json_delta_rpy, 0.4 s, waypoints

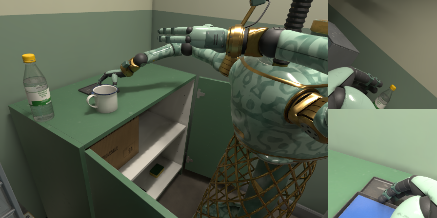R 531 -390 371, 47 36 -81, 67 -74 6, 65, tips 12 1 105, 18 74 106, 4 82 105. L 349 -24 671, 30 -95 -11, -95 -30 1, 81, tips 13 10 103, 18 -89 104, 3 -89 105. Camera 522 450 749, -26 -83 -49, -96 26 6

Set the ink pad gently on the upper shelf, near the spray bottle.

{"right": {"position": {"x": -2.7, "y": 0.7, "z": 13.0}, "rotation": {"roll": 0.3, "pitch": 0.4, "yaw": 0.0}, "grip": 0.62, "thumb": {"thumb_x": 1.3, "thumb_y": 16.1, "thumb_z": 0.0}, "index": {"index_x": -0.9, "index_y": -9.6, "index_z": -0.2}, "middle": {"middle_x": -0.8, "middle_y": -7.5, "middle_z": 0.2}}, "left": {"position": {"x": 0.8, "y": -0.8, "z": -0.3}, "rotation": {"roll": 0.0, "pitch": -0.1, "yaw": 0.0}}}
